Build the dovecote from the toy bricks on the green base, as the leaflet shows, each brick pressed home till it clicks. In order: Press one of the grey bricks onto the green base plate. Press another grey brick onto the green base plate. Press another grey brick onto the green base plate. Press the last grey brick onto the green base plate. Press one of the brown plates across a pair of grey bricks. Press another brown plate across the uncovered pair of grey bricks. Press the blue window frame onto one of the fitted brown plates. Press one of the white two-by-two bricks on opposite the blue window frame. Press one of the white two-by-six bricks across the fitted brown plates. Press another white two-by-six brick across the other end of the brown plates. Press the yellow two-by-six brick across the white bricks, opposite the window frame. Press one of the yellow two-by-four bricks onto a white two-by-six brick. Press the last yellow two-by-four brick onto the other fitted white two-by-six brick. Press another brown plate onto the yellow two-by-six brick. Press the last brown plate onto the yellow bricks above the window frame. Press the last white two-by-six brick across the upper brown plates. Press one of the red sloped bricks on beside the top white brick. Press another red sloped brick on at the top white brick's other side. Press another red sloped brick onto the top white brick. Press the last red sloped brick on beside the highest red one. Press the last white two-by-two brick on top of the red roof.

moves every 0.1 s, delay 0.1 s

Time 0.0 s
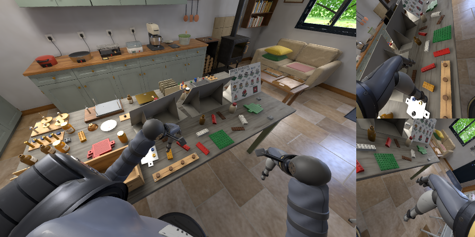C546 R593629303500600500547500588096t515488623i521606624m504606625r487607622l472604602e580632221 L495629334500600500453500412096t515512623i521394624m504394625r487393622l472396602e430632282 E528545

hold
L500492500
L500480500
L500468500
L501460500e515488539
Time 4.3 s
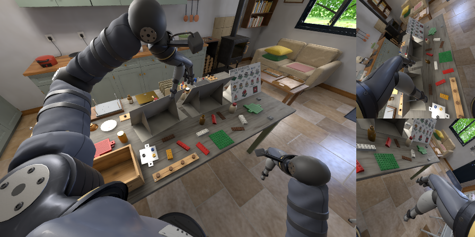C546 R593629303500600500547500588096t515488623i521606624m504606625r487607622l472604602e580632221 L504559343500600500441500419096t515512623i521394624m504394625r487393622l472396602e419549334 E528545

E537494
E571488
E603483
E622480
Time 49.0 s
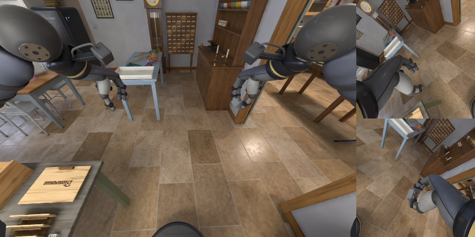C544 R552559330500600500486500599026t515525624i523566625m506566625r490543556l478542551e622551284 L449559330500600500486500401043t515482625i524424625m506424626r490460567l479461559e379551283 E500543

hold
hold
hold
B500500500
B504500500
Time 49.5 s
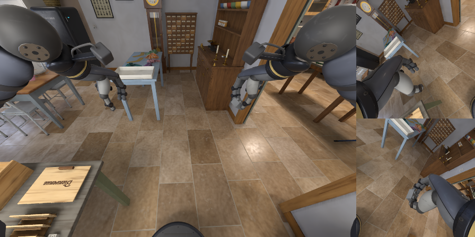C544 R552559330500600500486500599026t515525624i523566625m506566625r490543556l478542551e622551284 L449559330500600500486500401043t515482625i524424625m506424626r490460567l479461559e379551283 E500543

B511500501
B519500501
B527500499
Rt503524493 B535500498
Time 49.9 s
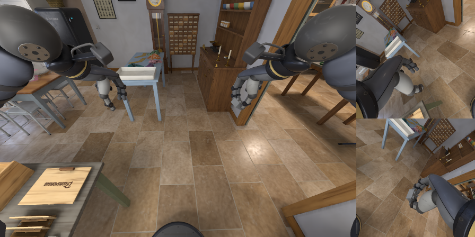C543 R552559330500600500486500599026t515525624i523566625m506566625r490543556l478542551e622551283 L449559330500600500486501401043t515482625i524424625m506424626r490460567l479461559e379551283 E500543

B543499499
B549499501
B555499503
B560500505
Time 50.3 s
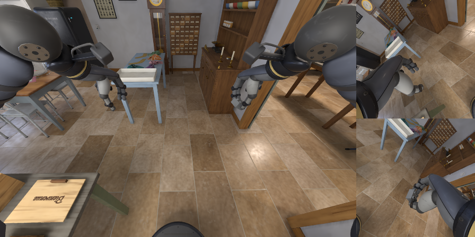C543 R551559330500600500486500599026t515525624i523566625m506566625r490543556l478542551e621551284 L449559330500600500486500401043t515482625i524424625m506424626r490460567l479461559e379551283 E500543

B565500506
B568500507
B570499507
B571500508
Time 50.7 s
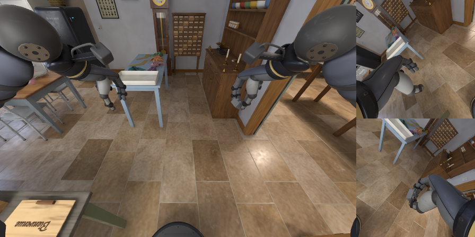C544 R552559330500600500486500599026t515525624i523566625m506566625r490543556l478542551e622551284 L449559330500600500486500401043t515482625i524424625m506424626r490460567l479461559e379551283 E500543

B571500510
B571500510
B569500509
B566500510
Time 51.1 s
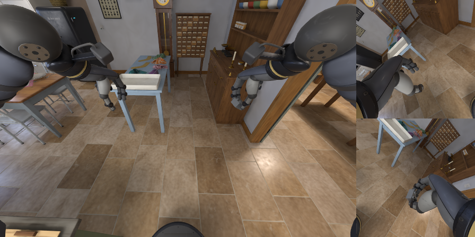C544 R552559330500600500486500599026t515525624i523566625m506566625r490543556l478542551e622551284 L449559330500600500486500401043t515482625i524424625m506424626r490460567l479461559e379551283 E500543

B563500509
B558500508
Rt501525492 B552500507
B546500506
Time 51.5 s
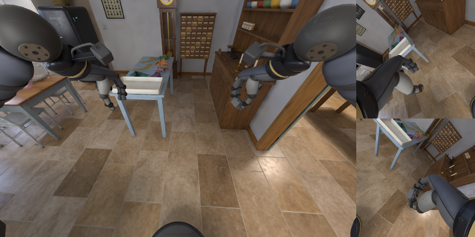C544 R552559330500600500486501599026t515525624i523566625m506566625r490543556l478542551e622551283 L449560330500600500486500401043t515482625i524424625m506424626r490460567l479461559e379551282 E500543

B540500506
B532500505
B524500503
B515500502
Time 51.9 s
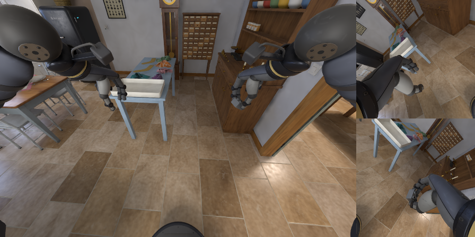C544 R552559330500600499486501599026t515525624i523566625m506566625r490543556l478542551e622551283 L449560330500600500486500401043t515482625i524424625m506424626r490460567l479461559e379551282 E500543

B507500502
B504500503
B507500508
B513500516
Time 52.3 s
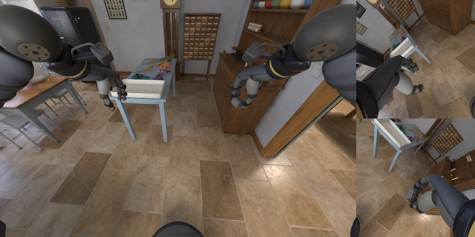C543 R551559330500600500486500599026t515525624i523566625m506566625r490543556l478542551e622551284 L449559330500600500486500401043t515482625i524424625m506424626r490460567l479461559e379551283 E500543

B519500523
B526500530
R498501503 B532501537
B537501544
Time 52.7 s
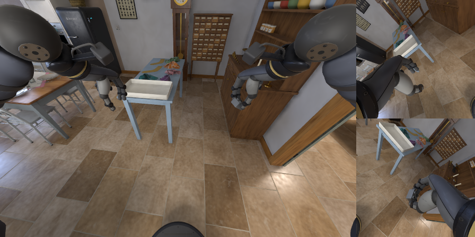C544 R551559330500600500486500599026t515525624i523566625m506566625r490543556l478542551e622551281 L449559330500600500486500401043t515482625i524424625m506424626r490460567l479461559e380551283 E500543

L498500500 B542501548
R499500501 B547502553
B552503561
L498501502 B556503565
